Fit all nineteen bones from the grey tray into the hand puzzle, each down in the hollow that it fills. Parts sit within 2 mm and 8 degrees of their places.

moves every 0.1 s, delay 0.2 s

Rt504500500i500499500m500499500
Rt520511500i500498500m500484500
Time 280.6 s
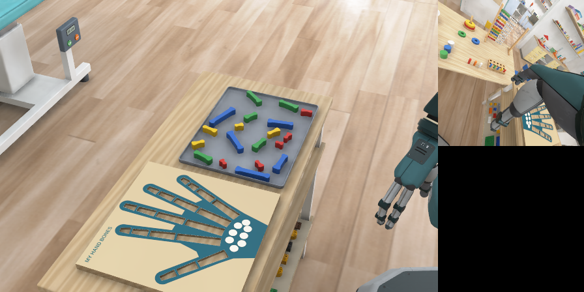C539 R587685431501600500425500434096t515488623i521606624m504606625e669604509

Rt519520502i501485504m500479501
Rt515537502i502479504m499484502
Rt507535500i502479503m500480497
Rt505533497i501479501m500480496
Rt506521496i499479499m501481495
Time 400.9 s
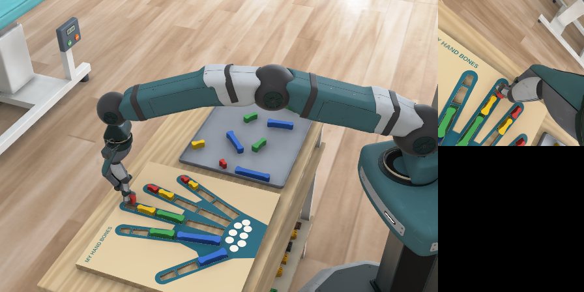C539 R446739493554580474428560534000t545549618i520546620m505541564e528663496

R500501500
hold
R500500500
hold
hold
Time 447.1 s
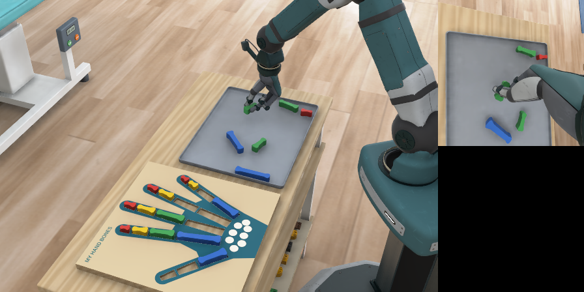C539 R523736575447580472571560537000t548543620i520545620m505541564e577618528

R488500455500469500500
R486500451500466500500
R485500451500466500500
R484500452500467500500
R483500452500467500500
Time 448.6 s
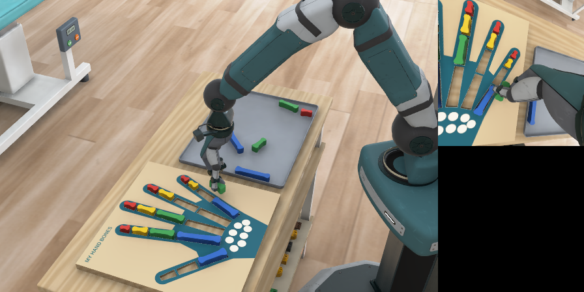C539 R501736497540580455448560560000t548543620i520545620m505541564e564616499

R476500446500467501500
R476500445500467501500
R477502444500467500500
R477504445500468500500
R480505452500472501500
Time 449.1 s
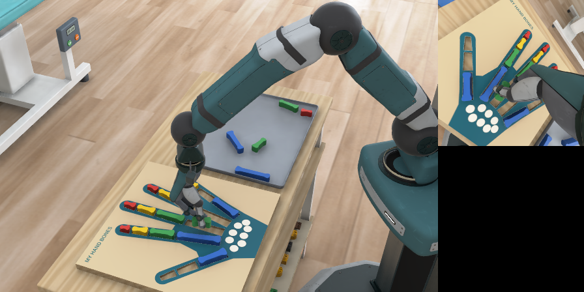C539 R490736469559580487422560517000t548543620i520545620m505541564e554623486

R485505462500479501500
R490504475500486500500
R494503485500491500500
R496502491500495501500
R498502494500497501500
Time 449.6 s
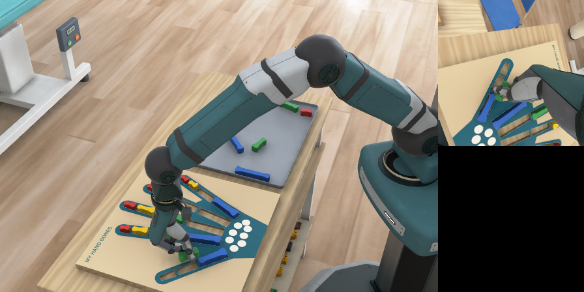C539 R482738449559579513422561484000t548543620i520545620m505541564e546633473

R499502496
R499503498500499500500
R500503499
R500502499
hold
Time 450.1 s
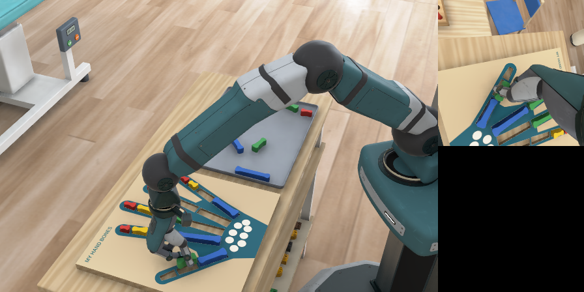C539 R481739447558580515423560480000t548543620i520545620m505541564e545635471

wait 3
R500500502
R499501504
R500502502500499500500
R500503499
R501504498
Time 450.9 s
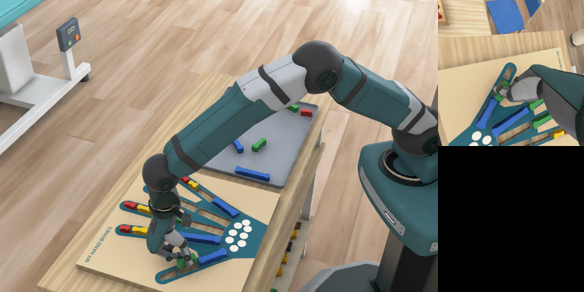C539 R481740447558580515423560480000t548543620i520545620m505541564e545636472

R501504498
R500503499
R500503500
R500504500
R500505500
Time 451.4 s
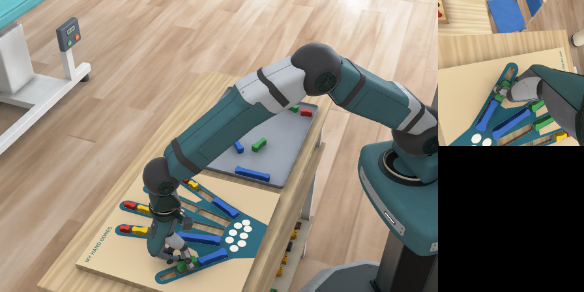C539 R481742446558580516423560479000t548543620i520545620m505541564e544636471

R500504500
R500504500
hold
R500501500
hold
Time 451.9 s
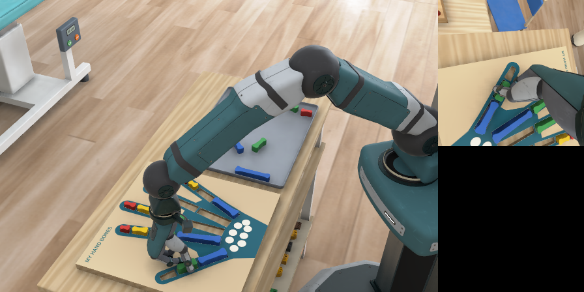C539 R481744446558580516423560479000t548543620i520545620m505541564e544637471

hold
Rt503497499
Rt501495499
Rt501494499
Rt501498499
Rt505502499
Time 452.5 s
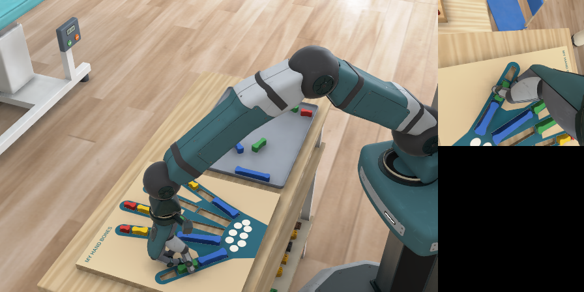C539 R481744446558580516423560479000t549540620i520545620m505541564e544638471

Rt506503499i500501500
hold
Rt502502499
hold
hold
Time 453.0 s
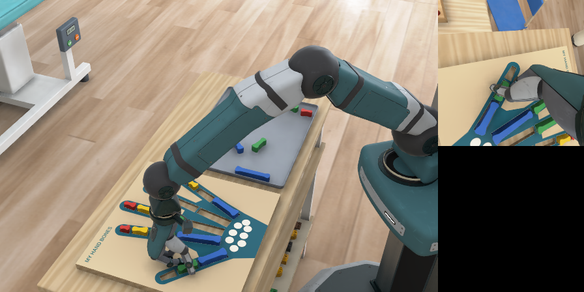C539 R481744446558580516423560479000t555541618i520546619m505541564e544638471

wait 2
R500494501
R500488502
R501484505500498500500
R502484510500496500500
R504489520500492500500
R507496530500487500500
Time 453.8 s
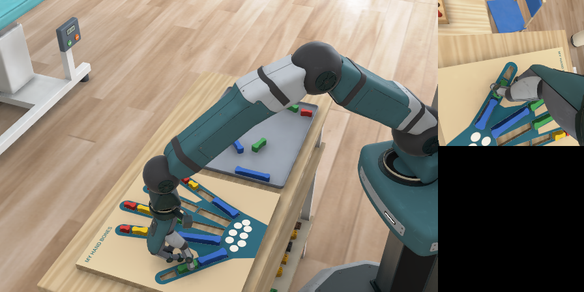C539 R482740447558580516423560478000t555542618i520546620m505541564e545635472

R510500542500482500500
R512499550500478499500
R513499553500477499500
R513500553500477500500
R513500553500477500500
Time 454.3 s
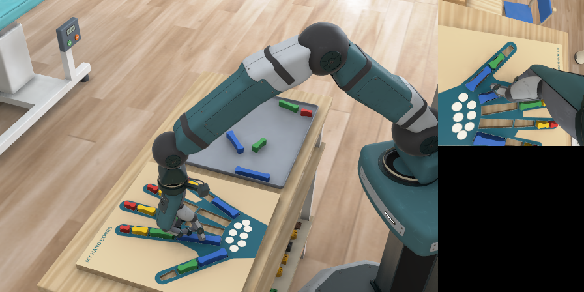C539 R485737467551580531432560458000t555542618i520546620m505541564e549629480

R515500554500476500500
R515500554500476500500
R515499553500477499500
R516499553500477499500
R516500553500477500500
